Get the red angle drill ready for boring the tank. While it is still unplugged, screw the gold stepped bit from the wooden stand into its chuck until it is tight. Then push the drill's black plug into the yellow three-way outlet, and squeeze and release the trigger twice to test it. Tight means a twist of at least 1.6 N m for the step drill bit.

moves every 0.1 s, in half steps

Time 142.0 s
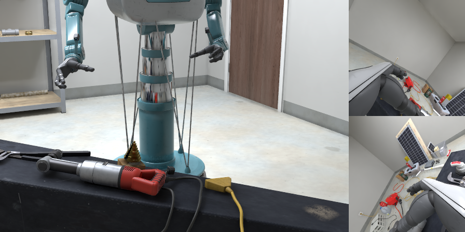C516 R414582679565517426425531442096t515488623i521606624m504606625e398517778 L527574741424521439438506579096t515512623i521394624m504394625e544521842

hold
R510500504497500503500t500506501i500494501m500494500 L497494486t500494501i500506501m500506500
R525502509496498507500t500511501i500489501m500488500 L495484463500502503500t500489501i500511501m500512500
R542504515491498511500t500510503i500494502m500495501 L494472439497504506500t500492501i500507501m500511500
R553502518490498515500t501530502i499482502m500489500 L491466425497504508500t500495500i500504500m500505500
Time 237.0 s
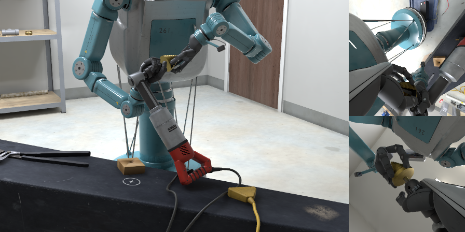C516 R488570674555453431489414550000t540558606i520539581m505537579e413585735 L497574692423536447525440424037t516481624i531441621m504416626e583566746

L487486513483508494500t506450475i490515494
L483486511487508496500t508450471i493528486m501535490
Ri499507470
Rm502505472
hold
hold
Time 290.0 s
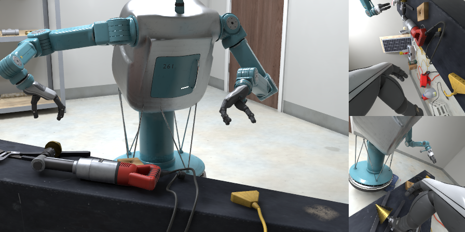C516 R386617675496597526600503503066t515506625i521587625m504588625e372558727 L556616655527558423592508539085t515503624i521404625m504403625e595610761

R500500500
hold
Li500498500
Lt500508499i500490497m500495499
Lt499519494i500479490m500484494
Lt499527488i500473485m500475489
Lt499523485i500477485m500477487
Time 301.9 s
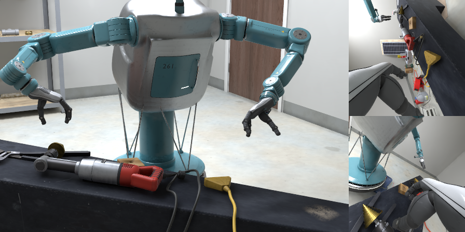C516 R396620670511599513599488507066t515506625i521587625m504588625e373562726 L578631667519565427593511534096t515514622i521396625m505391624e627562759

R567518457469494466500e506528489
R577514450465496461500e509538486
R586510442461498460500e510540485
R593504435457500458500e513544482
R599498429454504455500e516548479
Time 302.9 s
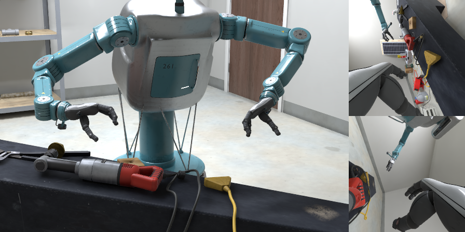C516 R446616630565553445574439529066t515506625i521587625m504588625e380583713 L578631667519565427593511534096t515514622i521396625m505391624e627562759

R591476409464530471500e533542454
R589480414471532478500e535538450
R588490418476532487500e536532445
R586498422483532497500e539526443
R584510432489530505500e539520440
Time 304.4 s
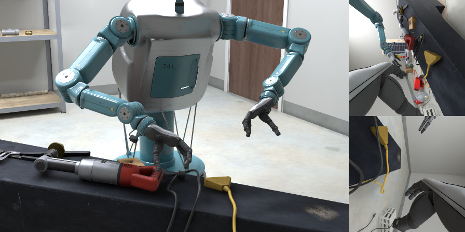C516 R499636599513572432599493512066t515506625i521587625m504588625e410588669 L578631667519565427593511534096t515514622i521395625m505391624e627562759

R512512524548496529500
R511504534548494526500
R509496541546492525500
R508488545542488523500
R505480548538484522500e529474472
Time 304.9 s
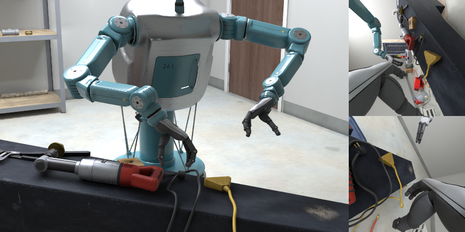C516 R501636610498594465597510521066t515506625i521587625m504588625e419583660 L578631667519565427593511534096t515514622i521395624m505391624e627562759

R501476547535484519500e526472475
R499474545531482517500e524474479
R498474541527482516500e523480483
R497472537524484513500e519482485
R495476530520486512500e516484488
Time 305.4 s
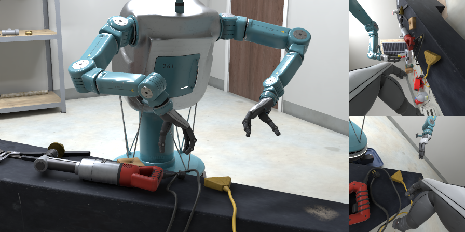C516 R500629622488599488591516539066t515506625i521587625m504588625e425577654 L578631667519565427593511534096t515514622i521395624m505391624e627562759

R495478524515488507500e513486490
R497482520511490506500e510488493
R497486514508492506500
hold
R499498501
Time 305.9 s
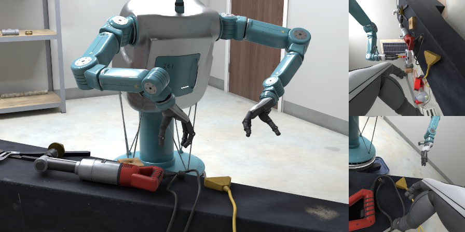C516 R499626626484599495587517546066t515506625i521587625m504588625e428574653 L578631667519565427593511534096t515514622i521395624m505391624e627562759

hold
hold
R500504500t500499500i500499500
R500518500t500505500i500494500m500494500
R501536499503502500500t500510500i500488500m500488500
R501552499503504500500t500510500i500488500m500488500
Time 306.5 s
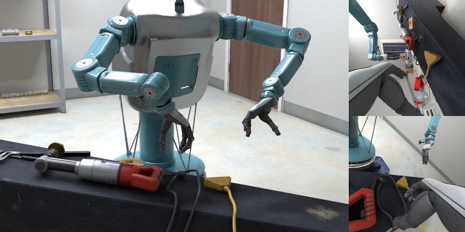C516 R499631626484599496588516545051t515512625i521578625m504579625e428575653 L578631667519565427593511534096t515514622i521395624m505391624e627562759

R503562500501504501500t500510500i500488500m500488500
R503568500501504501500t500510500i500490500m500489500
R503570497501506501500t500510500i500495500m500495500
R501570499501506501500t500500499
R501568499501504501500t501514496i499489497m500493498
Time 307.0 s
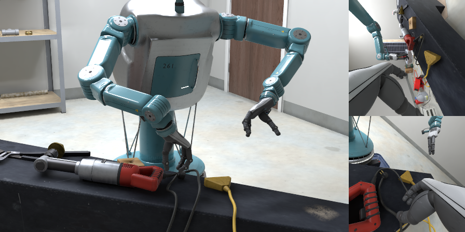C516 R499647626483598498589517542030t515524625i521568625m504569625e432583655 L578631667519565427593511534096t515514622i521395624m505391624e627562759

R501564499501504501500t500502500i500498500m500498500
R500558500501504501500t501512497i500493498m500496498
R497546500t503528489i500483493m501491496
R496538501t500497501i500504501m500502501
R494532500500500500500e507506502
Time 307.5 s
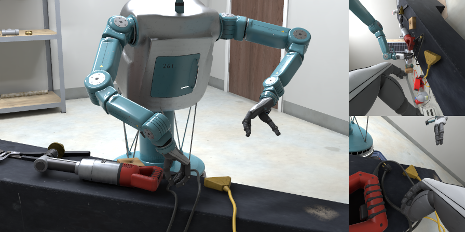C516 R499661626482598500590517540008t516538621i521559623m504563624e437588658 L578631667519565427593511534096t515514622i521394624m505391624e627562759

R493530501
R493524501
R496518501
R497510500
hold
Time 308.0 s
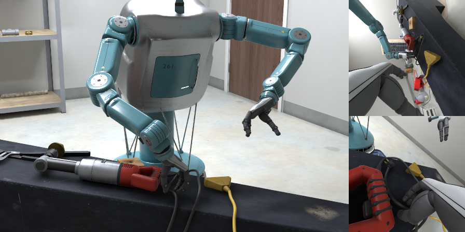C516 R498666626482598500590517540024t516527624i521566625m504567625e438589658 L578631667519565427593511534096t515514622i521394624m505391624e627562759

hold
R500500500
hold
Rt500505500i500495500m500495500
hold
Ri500495500m500494500
Rt499504500i500495500m500494500
Ri500495500m500494500
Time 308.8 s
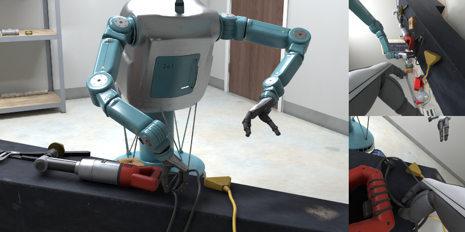C516 R498666626482598500590517540014t516532624i521561625m504561626e438589659 L578631667519565427593511534096t515514622i521394624m505391624e627562759

Rt500504500i500495500m500494500
Rt500504500i500494500m500494500
Rt500505500i500494500m500494499
Rt500506500i500494500m500493499
Ri500494499m501492499
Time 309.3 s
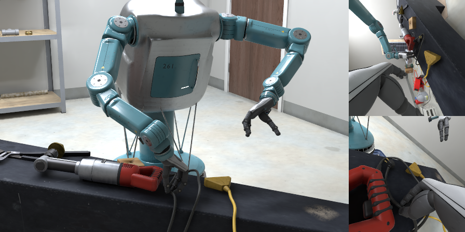C516 R498666626482598500590517540005t515534626i521553626m503554627e438589659 L578631667519565427593511534096t515514622i521394624m505391624e627562759

Rt501515496i499491497m501493497
Rt504539482i497476488m502485491
Rt508555464i496465478m502478486
Rt511559456i495462473m504475484
Rt511559457i495464474
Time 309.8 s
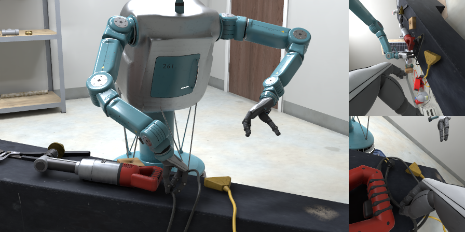C516 R497666626481598500590517540001t514535626i521548625m502553627e438589658 L578631667519565427593511534096t515514622i521394624m505391624e627562759

Rt511559456i494463473m504475484
Rt511560457m503474484
hold
hold
hold
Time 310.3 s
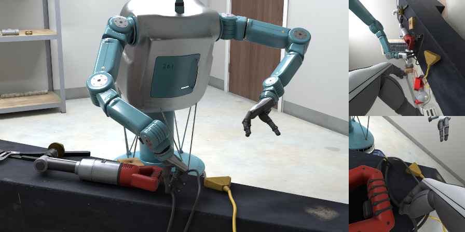C516 R497666626481598500590517540000t515535625i521543623m504552627e438589658 L578631667519565427593511534096t515514622i521394624m505391624e627562759

R500498500i495468476
R503490500
R504480499
R504470499
R504458499
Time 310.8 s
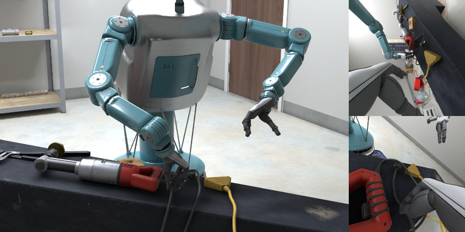C516 R498663626481598500590517540000t514537625i520541622m503552627e437588658 L578631667519565427593511534096t515514622i521393624m505391624e627562759

R507446499t511558457
R509438497
R509434497
R511432497
R509434497
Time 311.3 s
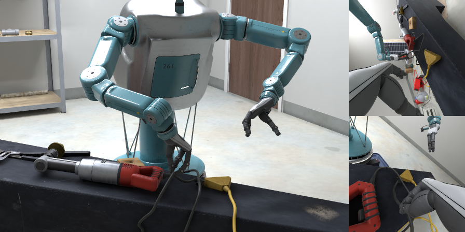C516 R500647625481598500590517540000t514537625i520541622m503552627e434583655 L578631667519565427593511534096t515514622i521393624m505391624e627562759

R507444499
R506460500e496480490
R504476499e499484493
hold
R500496500
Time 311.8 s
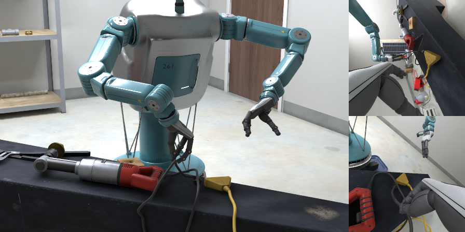C516 R501638625481598500590517540000t514537625i520541622m503552627e433579653 L578631667519565427593511534096t515514622i521393624m505391624e627562759

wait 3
Li500499499
Lt500499501i499500500m499501500
Lt500498501i499500500m499502501
Li500499500m500502501
hold
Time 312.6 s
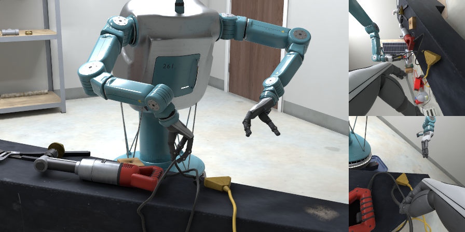C516 R501638625481598500590517540000t514537625i520541622m503552627e433579653 L578631667519565427593511534096t515513623i521394624m504393625e627562759

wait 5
R499498501 Lt500497501i500502501m500501500
R489496503 Lt500489501i500510501m500506500
R477492505 Lt500484501i500514501m500512500
R466490508 Lt500486500i500512500m500512500
R460486508 Lt500488500i500510500m500512500
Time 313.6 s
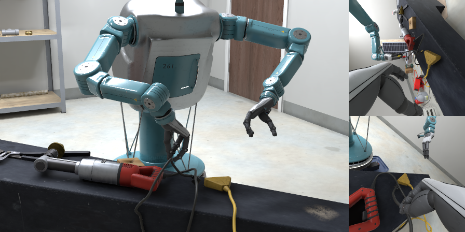C516 R497637626482598500590517540000t514537625i520541622m503552627e428578654 L578631667519565427593511534076t515497624i521408625m504404625e627562759

R462484509 Lt500489500i500512500m500512500
R467478512503502500500 L500500500500498500500t500494500m500512500
R481466512503506500500 L497500500500492506500t500495500i500504500m500505500
R496454513504508501500 L494500497498488513500i500502500m500505500
R510446513504510501500 L493500496498482518500t501487499i500509499m500504499
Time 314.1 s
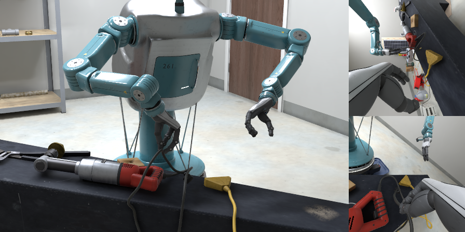C516 R491630629482598502591516537000t513537625i520541622m503552627e420575655 L578631667520566428591515538053t515487624i521420626m504418625e627564760

R517444514507512502500 L492500491498476521500t500499500i500501500m500502500
R518452516508516500500 L489500491497474523500m500501500
R521462516508520500500 L487502493497474523500
R522478517507526499500 L489500494497474523500
R524490519507530499500 L490500493498474524500
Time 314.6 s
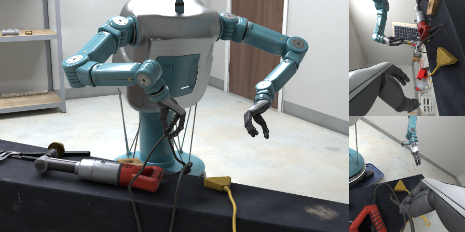C516 R495619633482598510596515525000t513537625i520541622m503552627e420573655 L575631665522569431578531555049t515485624i521421626m504421625e625572761

R522498520508530500500 L490500493498474524500
R522502520510530499500e494500503 L489500491497474523500e489526494
R524502522509530497500 L489500491497474523500e489524491
R524500522509532497500 L489500491497474523500
R524500522510532499500 L490502493497474523500
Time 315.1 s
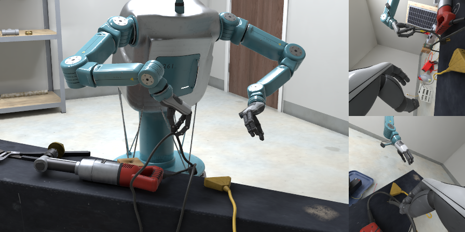C516 R502620639488597523599514496000t513537625i520541622m503552627e419574656 L573631663523573435552548571050t515485624i521421626m504421625e621579760

R522500520510532499500 L489500494497476523500
R522502520509532497500 L490500493497476523500
R524502522509532497500 L490500493497474523500
R524502522510532499500 L490502493498474524500
R524502522510530499500 L490500493498474524500
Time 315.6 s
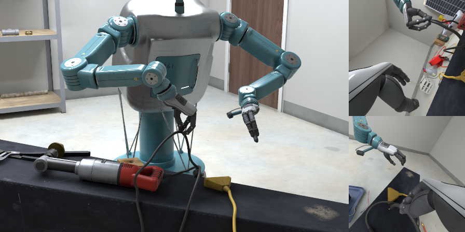C516 R508620645496594533594514470000t513537625i520541622m503552627e418576657 L570632661522576439523557579050t515485624i521421626m504421625e617587758

R524502522509530497500 L492500491497474523500e479524484
R521500522507532499500 L490500493498474521500
R521500522508532500500 L490500493498474521500
R522502523510532499500 L490500493498474524500
R524504522509532497500 L490502493497474523500
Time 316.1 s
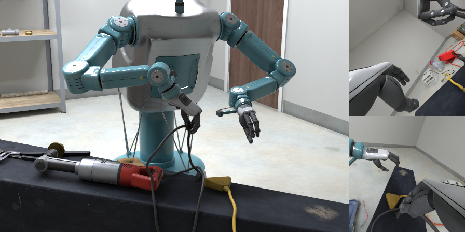C516 R515621651507592539582517446000t513539625i520541622m503552627e419579658 L568632659519579442492560579050t515485624i521421626m504421625e610594755

R522502520509532497500 L490502493497474523500
R521500522508530500500 L490500493497474523500
R522500523508530500500 L492498491497474523500e472520483
R519502520507526499500 L490500493498478518500
R515502516507520499500 L494500494500484514500
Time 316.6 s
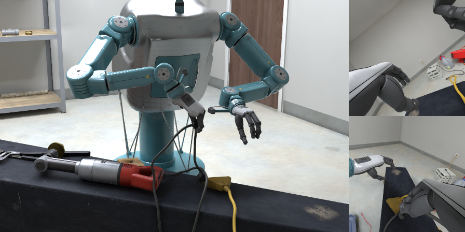C516 R521621656519589542566521427000t513539625i520541622m503552627e422583659 L565632657516581444462557573050t515485624i521421626m504421625e603600751

R508500509504512499500e506502497 L497500497500492508500
Re503496497
hold
hold
hold
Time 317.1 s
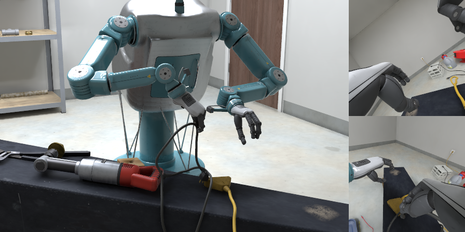C516 R522622657521588543562522424000t513539625i520541622m503552627e423583659 L564632657515582445458556571050t515485624i521421626m504421625e602601750

hold
hold
hold
hold
hold
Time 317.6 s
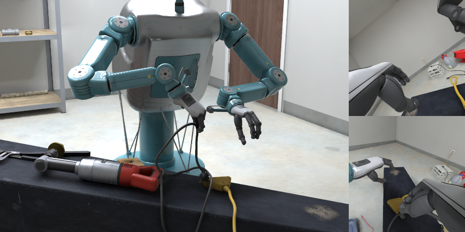C516 R522622657521588543562522424000t513539625i520541622m503552627e423583659 L564632657515582445458556571050t515485624i521421626m504421625e602601750

hold
hold
hold
hold
hold
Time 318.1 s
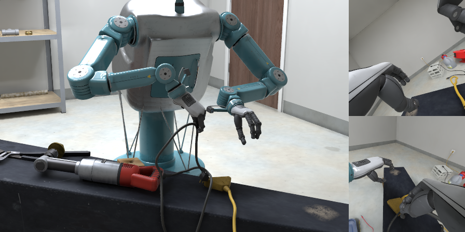C516 R522622657521588543562522424000t513539625i520541622m503552627e423583659 L564632657515582445458556571050t515485624i521421626m504421625e602601750

hold
hold
hold
hold
hold
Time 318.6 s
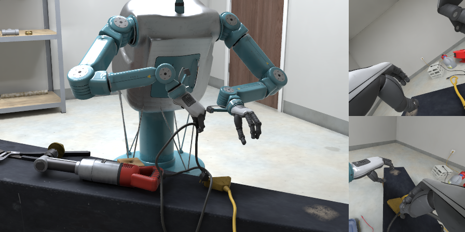C516 R522622657521588543562522424000t513539625i520541622m503552627e423583658 L564632657515582445458556571050t515485624i521421626m504421625e602601750

hold
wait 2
R487506498499494501500
R472514494496488504500
R459520489494482506500
R452524488494478506500
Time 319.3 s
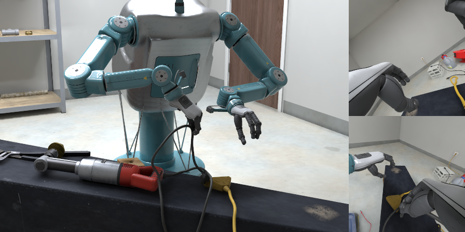C516 R517624656516590542567521429000t513539625i520541622m503552627e419582659 L564632657515582445458556571050t515485624i521421626m504421625e602601750

R448526486494476506500
R446528488493476507500
R448526486493478507500
R448524486493478507500
R449518488494478506500i495471477
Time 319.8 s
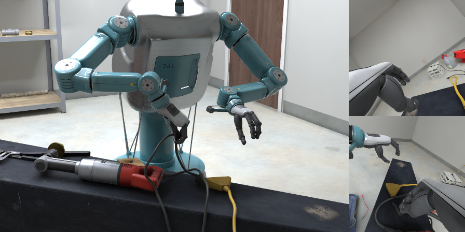C516 R504630653504592538578521441000t513539625i520541622m503552627e410578662 L565632657515582445458556571050t515485624i521421626m504421625e602601750

R453514489493478504500
R455512488494478506500
R454512487493478507500
R454510487493478507500
R453510489494478506500
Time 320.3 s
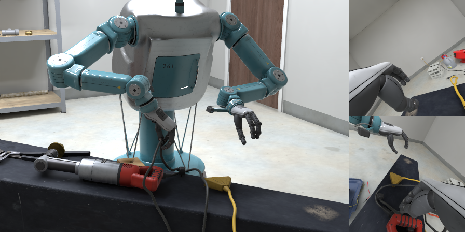C516 R490635649491595531588522458000t513539625i521541622m503553627e404574664 L564632657515582445458556571050t515485624i521421626m504421625e602601750

R453512489494478506500
R453512489494478506500
R461510491494482506500
R470506492496486504500
R482504495497492503500
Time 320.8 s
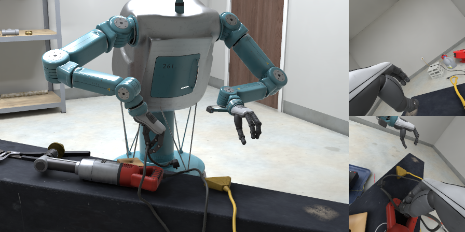C516 R480637647483595525593524472000t513539625i520541622m503553627e399571667 L565632657515582445458556571050t515485624i521421626m504421625e602601750

hold
hold
hold
hold
hold
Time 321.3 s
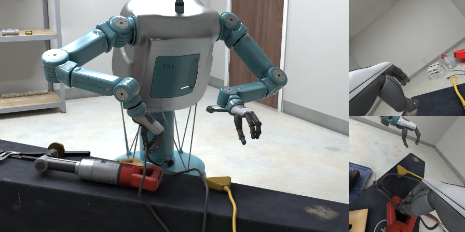C516 R478637646482595524594524474000t513539625i520541622m503553627e399571667 L564632657515582445458556571050t515485624i521421626m504421625e602601750

R507484504
R515468507499502501500e502486493
R521454510499504501500
R525446512500504500500
R528442515500504500500
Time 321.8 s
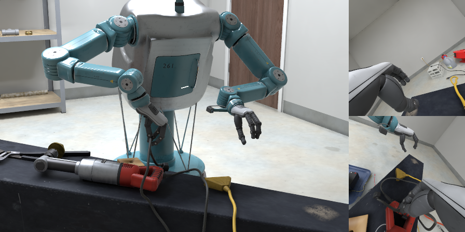C516 R482629648482596524593524472000t513539625i520541622m503553627e400568665 L564632657515582445458556571050t515485624i521421626m504421625e602601750

R529440513499506499500
R529440513500506500500
R531440515500508500500
R538446513500510500500
R546450513500516497500
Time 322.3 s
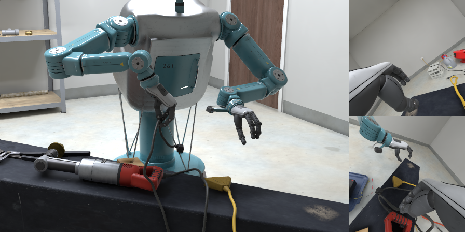C516 R490614652484596524591524466000t513539625i520541622m503553627e405567661 L564632657515582445458556571050t515485624i521421626m504421625e602601750

R556456512501522496500
R563458514501526496500
R568462512503528497500
R569462511503530497500e564500468
R565468509501530496500
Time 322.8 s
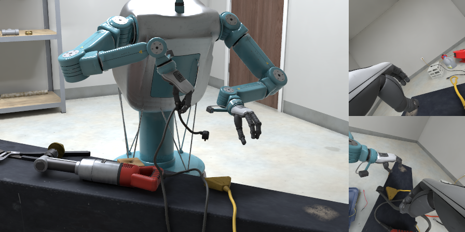C516 R507604655492595529581523446000t513539625i520541622m503553627e419568653 L564632657515582445458556571050t515485624i521421626m504421625e602601750

R561474508499530496500
R554484506499532496500
R548494504499532496500
R542502501500530494500
R540506501499530496500
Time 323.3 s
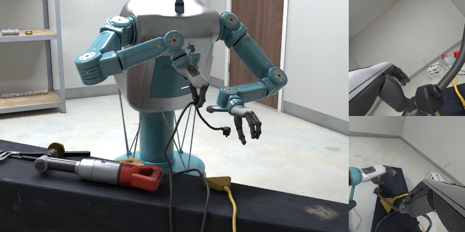C516 R521600656504596529564520426000t513539625i520541622m503553627e433570650 L565632657515582445458556571050t515485624i521421626m504421625e602601750

R540508501499532496500
R540508501497532494500
R540508501497530494500
R540506501499530496500
R540506501499530496500
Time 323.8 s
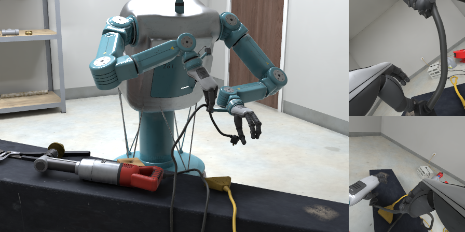C516 R532603656516595525542517411000t512539625i520541622m503553627e445573650 L565632657515582445458556571050t515485624i521421626m504421625e602601750

R540508501499530496500e548506504
R534506501499526496500
R525504500499520496500
R514502500497512497500
Ri495472478
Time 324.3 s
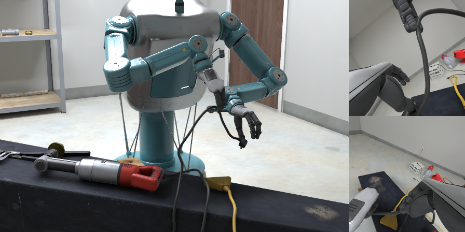C516 R539604656523595521524515404000t512539625i520540622m503553627e454575651 L565632657515582445458556571050t515485624i521421626m504421625e602601750

hold
hold
L513498507
L527496513t500501500
L538492519
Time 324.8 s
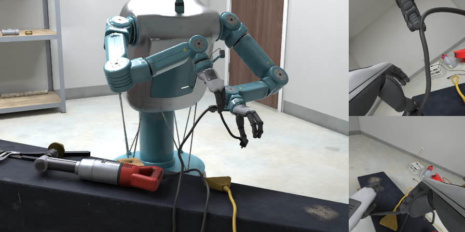C516 R540604656524595520523514404000t512539625i520540622m503553627e454575651 L567632658515582445458556571050t515485624i521421626m504421625e604600752

R500498500 L544490522
L542490520e532478527
L535494516e527480522
L525496512e517486514
L515496507
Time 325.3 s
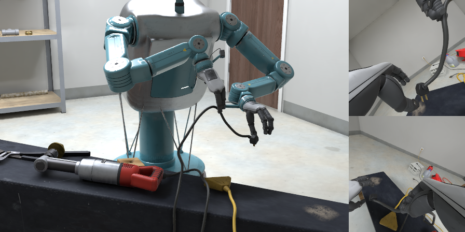C516 R540604656524595520523514404000t513539625i520541622m503553627e455575651 L576630663515582445458556571050t515486624i521421626m504421625e611595759

hold
hold
hold
hold
hold
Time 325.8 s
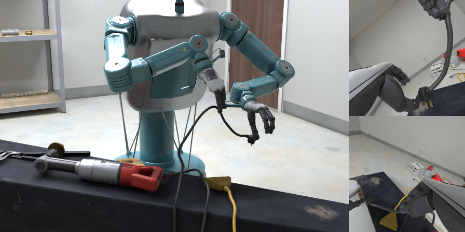C516 R540604656524595520523514404000t512539625i520541622m503553627e455575651 L577629663515582445458556571050t515486624i521421626m504421625e611595760

hold
hold
hold
hold
hold
